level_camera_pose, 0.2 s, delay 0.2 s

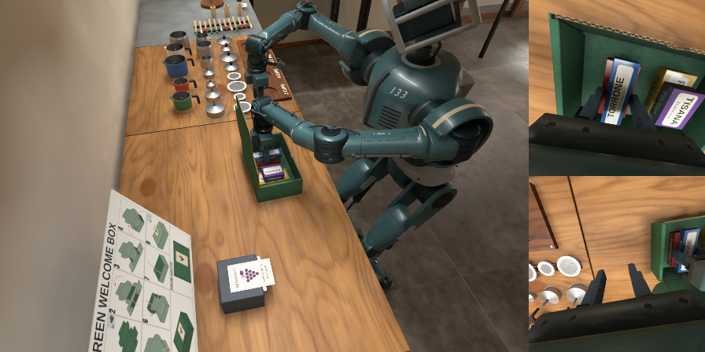R -41 741 1098, -1 100 1, 32 1 -95, 40. L -21 855 909, 0 100 0, 23 0 -97, 47. Base. Camera 1685, -2 73 68, 100 2 0
R490685525499600501532501405040 L495714477500600500523500403047 B500500500

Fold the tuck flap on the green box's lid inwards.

R491675520496600500530501405040 L495702476
